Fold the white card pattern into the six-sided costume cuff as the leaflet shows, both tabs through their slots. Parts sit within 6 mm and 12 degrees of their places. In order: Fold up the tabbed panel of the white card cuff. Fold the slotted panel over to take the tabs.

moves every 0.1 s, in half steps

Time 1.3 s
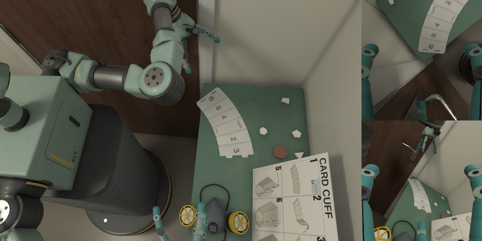C565 R488668262503507600600494497142t500418647i571541647m429541647e422649176 L496669394541590486468500405142t500582647i571459647m429459647e475627334

R497498503t500501500i499500500m501500500 L498498501t500499500i499501500m501501500
R499500504500502498500t500509500i492496500m508496500 L513504497502500507500t500491500i492505500m508505500
R500506508500504494500t500512500i490494500m510494500 L538514487506500518500t500488500i490506500m510506500
R503510511500506492500t500511500i491494500m509494500 L566524476509502529500t500489500i490506500m510506500
R505514512501506490500t500508499i491495499m509495499 L585532466513502536500t500492500i491505500m510505500
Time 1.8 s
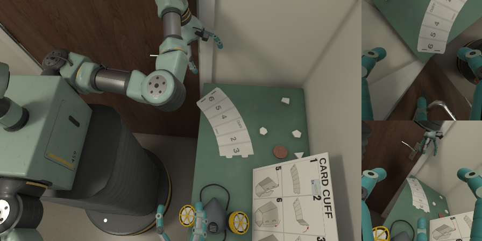C565 R489669262506507600599491495123t500430647i560535647m440535647e422650176 L503671392531594489468500405123t500570647i560465647m440465647e476632332

R507516514501508490500t500506500i491495500m509495500 L597534461519502538500t500494500i490505500m510505500
R507518514499508487500t500505500i491495500m509495500 L602536456526504537500t500495500i490505500m510505500
R504518516499510487500t500506500i490494500m510494500 L610534450535508534500t500495500i490505500m509506500
R504518516498510485500t500507500i490494500m510494500 L618532443544512528500t500493500i490506500m509506500
R504520516498510485500t500508500i490494500m510494500 L623522440553522518500t500492500i496503500m504502500e505578522
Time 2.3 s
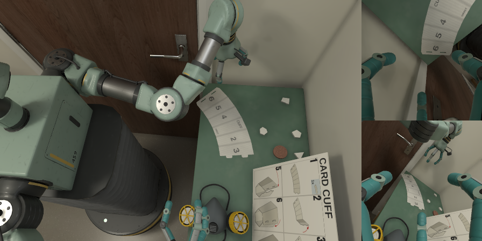C565 R491674265512506599598482489095t500440647i546527647m454527647e422653176 L525678383506599511462512408096t500560647i546473647m454473647e477650332

R506520516498510483500t500508500i490494500m510494500 L622506444560530507500t500492500i496503500m504502500
R506522516496512484500t500508500i490494500m510494500 L610484456564540500500t500492500
R506522518496512484500t500508500i490494500m510494500 L596460473563546495500t500499500i494504500m506504500
R506520518496512484500t500508500i496497500m504497500 L578438487561552497500t500488499i479512496m521512496e511504530
R504518517496510484500t500511500i496498500m504498500 L565416498560554499500t500497500i500500499m500501500
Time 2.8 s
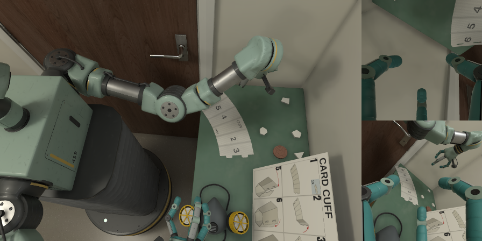C565 R493679268521506598594471482069t500452647i534520647m466520647e421656176 L546673376513586550439546436069t500549647i534481646m466480646e478658337

R504518516495510486500t500512500 L548400504559554503500t500488498i491505498m510506498e508486518
R505516514495508486500t500504499i492495498m508495498 L536390505560552509500t500503500i511493501m489494501e505480512
R505516514495508486500t500513497i479488493m521488493 L517386498558548517500
R503514513495508488500t500505499i495497499m505497499 L499392489556542525500
R503512513495508488500t500502501i505503502m495503502 L477410476550532529500
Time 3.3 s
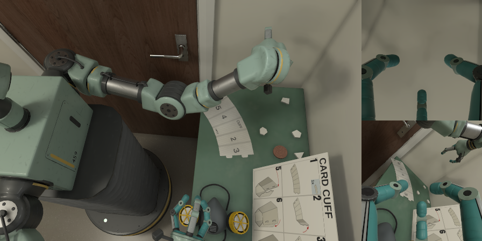C565 R494682270527507596590463478038t500467645i520512643m480512643e421659176 L553653377526565572420556478082t500549647i542476646m458476646e479654338

R501512511494508490500 L460436461541520533500e488488466
R502508509496506491500t500497501i508505502m492505502 L458462462529510530500e490492475
L471482476
L485492492
hold
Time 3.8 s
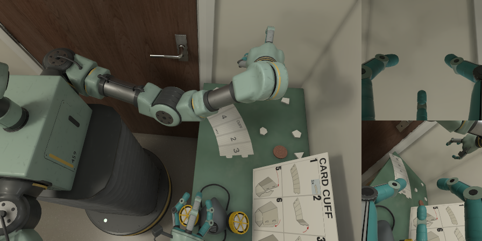C565 R495684271531508595587457475058t500463647i532518647m468518647e421660177 L547644371522554581410543497084t500550647i543475646m457475646e477653333

hold
hold
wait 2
R497496503 L495498505
R495494505 L492496506
hold
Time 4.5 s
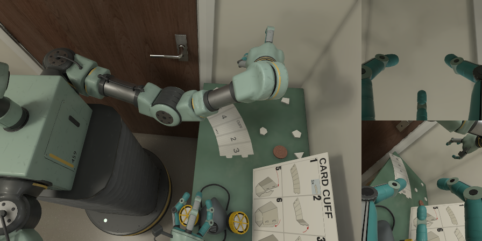C565 R495684271531508595587457475058t500463647i532519647m468519647e421660177 L547644371522554581410543496084t500550647i543475646m457475646e477653333

hold
R497496503
hold
hold
B498499502
B489494509
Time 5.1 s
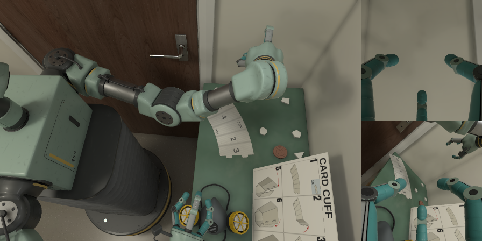C565 R495684272531508595587457475058t500463647i532519647m468519647e421660177 L547644371522554581410543496084t500550647i543475646m457475646e477653332

B476486520
B463478531
B454472538
B450469541
B451470541
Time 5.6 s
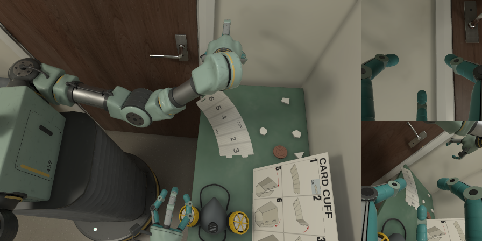C565 R476683274519507598589457486058t500463647i532519647m468519647e416660172 L516643379512554583411543485084t500550647i543475646m457475646e455654332

B457474536
B468481528
B482489516
hold
hold
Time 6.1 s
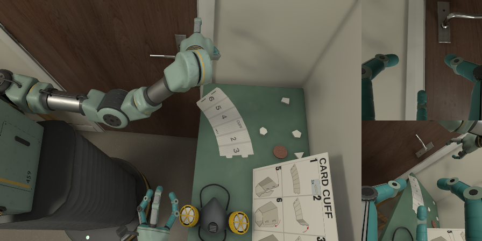C565 R468684275512508599590457492058t500463647i532519647m468519647e414660169 L500644383507554584412543479084t500550647i543475646m457475646e439653333

hold
hold
hold
hold
hold
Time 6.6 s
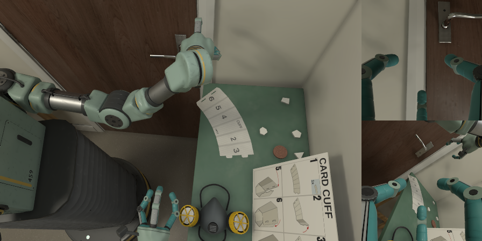C565 R468684275513508599590457492058t500463647i532519647m468519647e413660168 L500644382507554584412543479084t500550647i543475646m457475646e439653332

hold
hold
hold
hold
hold
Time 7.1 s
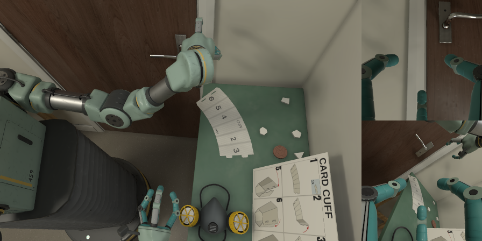C565 R468684276512508599590457492058t500463647i532519647m468519647e414660168 L501644383506554584412543479084t500550647i543475646m457475646e439653332

hold
R499504506497502496500 L497502507509502509500
R502510510497506492500 L498504510520504518500
R505516513494508489500 L498508514529504527500
R507520514493510486500 L498508514534506531500
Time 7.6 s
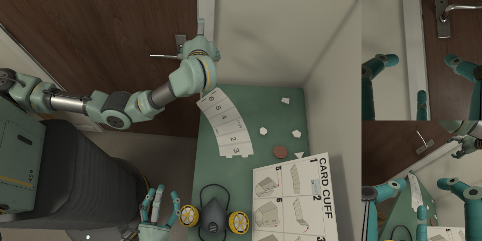C565 R469686276515509599588454491058t500463647i532519647m468519647e414661169 L501645384504547588409537484084t500550647i543475646m457475646e439655332

R507520514492510483500 L498508514537506533500e501534516
R507524514492512483500 L499510515538508536500e499542522
R508524517491512482500 L500510513541508539500
R508524517490512480500 L501510512542508542500
R508524517488512479500 L503512508545508545500
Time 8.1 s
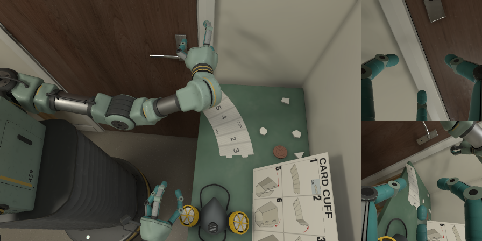C565 R471691280525512596580442487058t500463647i532519647m468519647e414665170 L501646387499519598401511497084t500550647i543475646m457475646e438665335

R508524517488512479500 L506512505547508546500
R507524519486514478500 L507514503550508550500
R507522519486514478500 L509514500550506552500
R507522519486514478500 L511516496551506555500
R506520516484512477500 L514518493552506558500
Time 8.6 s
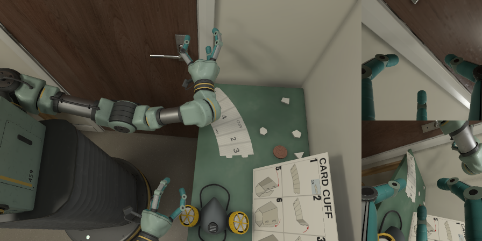C565 R473697283536516592569429486058t500463647i532519647m468519647e414670171 L504649387503485599403475499084t500550647i543475646m457475646e435677337

R504518515484512477500 L516520490554504559500
R504516515484510477500 L516522485555504561500
R504516515483510479500 L518526480555502561500
R504514515483510479500 L517526477555502561500
R504514515482512478500 L518528475556500559500
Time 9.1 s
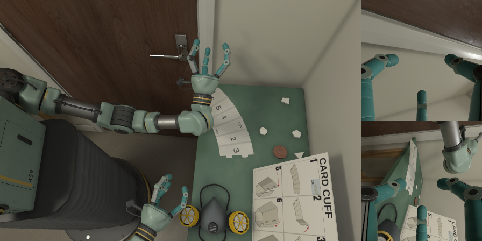C565 R475701285545520587556418490058t500463647i532519647m468519647e416673173 L509653383519453586423438484084t500550647i543475646m457475646e429692342

R502512514482510478500 L518530475556500559500
R503512512481510480500 L517532473557498558500
R503510512481510480500 L516532470558498556500
R502508514481510480500 L516532470560496557500
R502508514481510480500 L516532470560494555500
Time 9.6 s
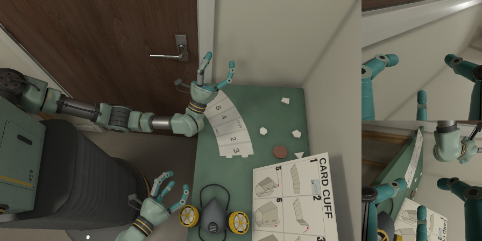C565 R476704288555524580543410498058t500463647i532519647m468519647e419674176 L514659376542435564453424454084t500550647i543475646m457475646e421705349

R501506512481510480500 L516532470560494555500
R501506512480508482500 L514534469561494553500e460542534
R501506512480508482500 L514534469564494552500e460540534
R499504511477508483500 L514532471565494550500
R499504511477508483500 L513530473566494548500
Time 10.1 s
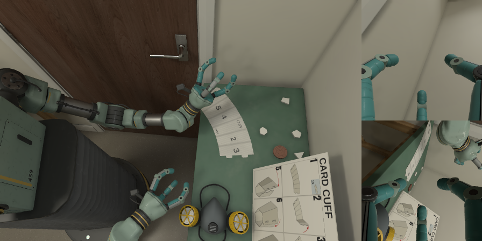C565 R477706289563527573530405509058t500463647i532519647m468519647e422675180 L518666368565434537483440422084t500550647i543475646m457475646e411715356

R499502511477508483500 L513530473566494547500
R500502509477508483500e527492524 L512528475567494545500
R500502509477508483500 L511528476569494546500
R500502509475508484500 L512526479570494544500
R498500508476506484500 L512524479570494544500
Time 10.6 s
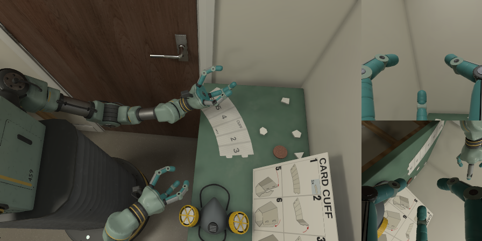C565 R478707291570530565519405523058t500463647i532519647m468519647e427674184 L522673363584447512501481402084t500550647i543475646m457475646e404720361

R498500508476506486500 L511522481569496541500
R497500505476506486500 L509518480569498541500
R499500506474506485500 L508516482572500540500
R497500505474506485500 L509516485572500540500
R497500505473506487500 L510516489572500540500
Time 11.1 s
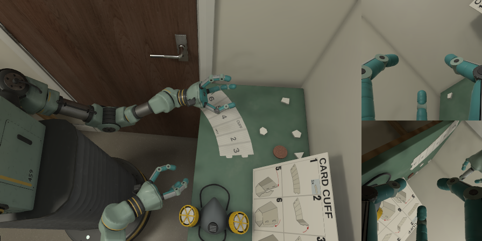C565 R478707292575533557512408538058t500463647i532519647m468519647e431673189 L525677358595470494502526404084t500550647i543475646m457475646e403721356

R497498505474506490500 L509514491572502540500
R497498505474506490500e527490532 L507510490572504540500
R497498505474506490500 L506508492572506540500
R497498505472504489500 L504508491572508540500
R498498504472504489500 L504508491572510540500
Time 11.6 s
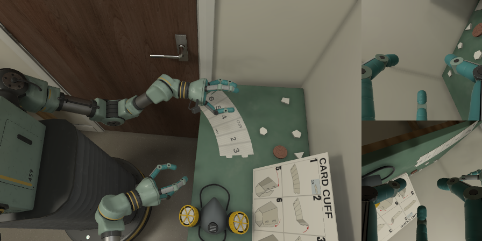C565 R478708292580537547506417556058t500463647i532519647m468519647e436672196 L527682356598507484484572432084t500550647i543475646m457475646e409716361

R498496504471504491500 L502508490573512538500
R496498503473504492500 L501508489573514538500
R496498503473504492500 L500508491571516538500
R496498503472504494500e521494536 L500508491570520539500
R498498504472504494500 L498510490567522540500
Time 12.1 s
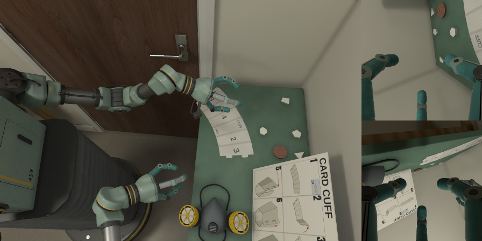C565 R478708292583541537503429571058t500463647i532519647m468519647e440672202 L528685353590541486457587477084t500550647i543475646m457475646e418705370

R498496504471504495500 L497514492567524540500e553428505
R499498502471504495500 L495516491567526540500e551430491
R499496502471504495500 L494518489565528541500
R499498502471504495500 L493522488562532542500
R498496504471504495500 L490526489559532543500
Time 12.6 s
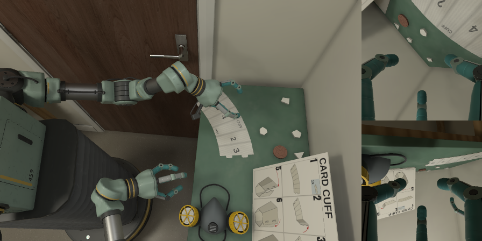C565 R479708292586544527503445583058t500463647i532519647m468519647e443671209 L527690352572570496433570525084t500550647i543475646m457475646e428691369

R498498504472504498500e517492539 L489530490554532541500
R496496505474502499500 L488532492549532541500
R496496503478502501500 L488534492541530539500
R496496503479502501500 L485536495538528538500
R498498504482504500500 L485534495532526535500
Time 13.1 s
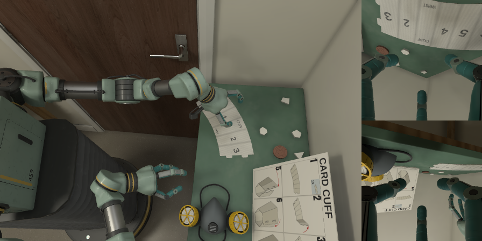C565 R479708293586547517504460592058t500463647i532519647m468519647e446670216 L524699350550586508427536559084t500550647i543475646m457475646e434680364

R498498504482504500500 L485530495528524531500
L487520499518516522500
hold
hold
R497498501
hold
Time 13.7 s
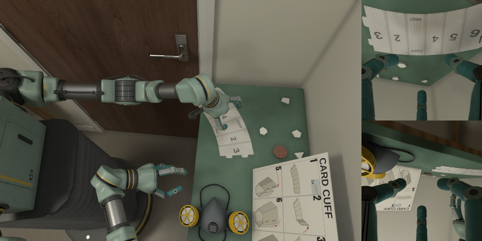C565 R479708293587548513505466594058t500463647i532519647m468519647e447670219 L523702350540591513430521568084t500550647i543475646m457475646e436676360

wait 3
L498496499
hold
hold
L496498498
hold
hold
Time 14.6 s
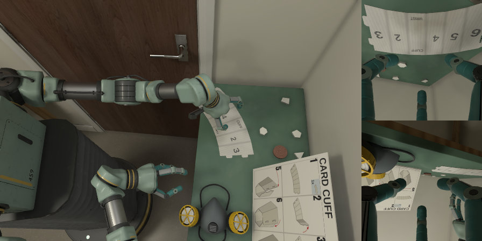C565 R479708293587548513505466594058t500463647i532519647m468519647e447670219 L523702350540591513430521568084t500550647i543475646m457475646e436675360

R497504507501504498500 L514508509503500488500
R496512514499508497500 L533518515507500477500
R496518522500512496500 L552528526511500468500
R497520525500514496500e499536548 L560532528512498461500
R496522527502516496500e498538552 L565538531512498459500
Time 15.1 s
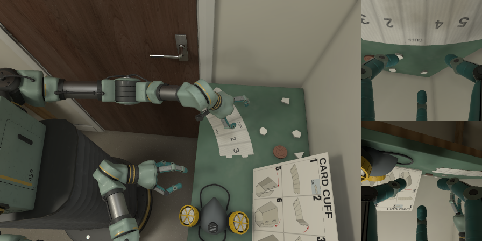C565 R479712296588547507510466593058t500463647i532519647m468519647e447675224 L532707354555582519433529569084t500550647i543475646m457475646e435678363

R494522526502516496500 L565542531513498458500
R494524526501518494500 L565548531513500458500
R494526528501518494500 L560556528514500460500
R494526531501518494500 L543564520510500469500
R494528531501518494500 L525564512507500481500
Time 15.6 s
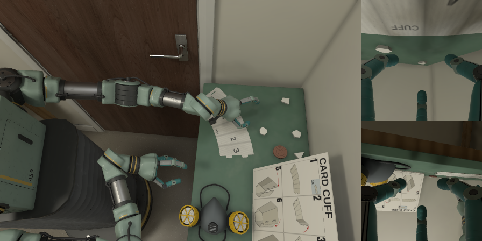C565 R478717302590544497521464591058t500463647i532519647m468519647e444686235 L545718360573563526441539571084t500550647i543475646m457475646e434682363

R496528531502520492500 L507556503
R494530532502520492500 L500542500
R494532532502520490500 L496524498
R494532532501518487500e474538561 L494510499
R495532529501518485500e477530558 L487502494499502502500
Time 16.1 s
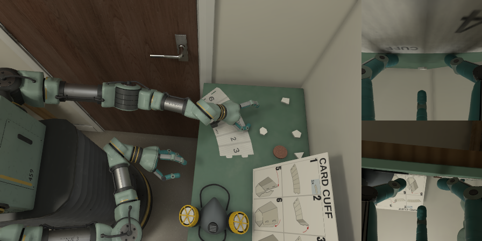C565 R478724308591538484531462587058t500463647i532519647m468519647e438698247 L546725360575561527443539572084t500549646i543475646m457475646e433683360

R496530527501516483500 L480502486497506505500
R495530520500514480500 L471502477497510512500
R495526515501510478500 L462502469496512514500
R495524511500506476500 L454502461496516518500t500502500
R497518507500504476500 L448502456495518520500
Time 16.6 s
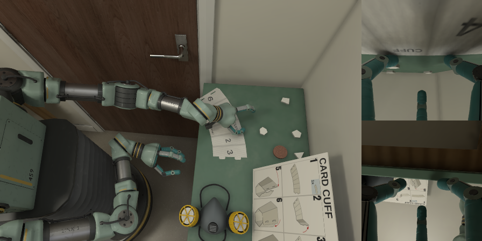C565 R478729311594526477533457584058t500463647i532519647m468519647e432704257 L541725356572566521445537575083t500548646i543474646m457475646e431687364

R496516503500502476500 L445502452496520522500t500503500i501501500
R496514500499500478500e483516512 L443502451495520524500i502501500
R496514500500500476500e482518509 L442502449495522524500i502501501
R496514498499500478500e480518510 L442502449495522524500
R496514498500500476500e481518511 L445504452496520522500t500502501i502501501
